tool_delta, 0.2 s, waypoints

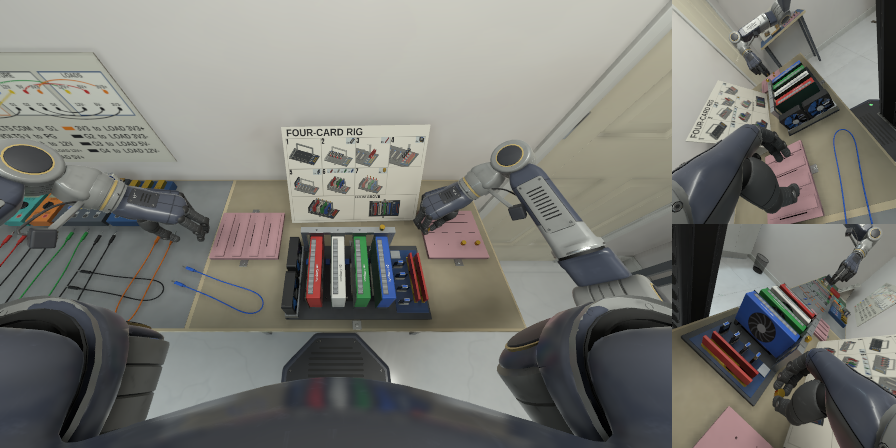R 254 522 322, 0 100 0, -98 0 -18, 6, tips 15 36 124, 24 57 125, 6 57 125, -10 41 58, -22 41 52. L -333 437 248, 0 100 0, -98 0 -18, 39, tips 15 -20 124, 23 -73 125, 7 -74 125, -10 -40 66, -21 -39 59. Base. Head 0 57. Camera 645, 0 84 54, 100 0 0

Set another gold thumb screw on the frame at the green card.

R495544471499500500494t501509497i498494498m500496498r500501498l500500499 L500500500500500500499t500500500m500500500r500500500l501499500 B500500500 E499500
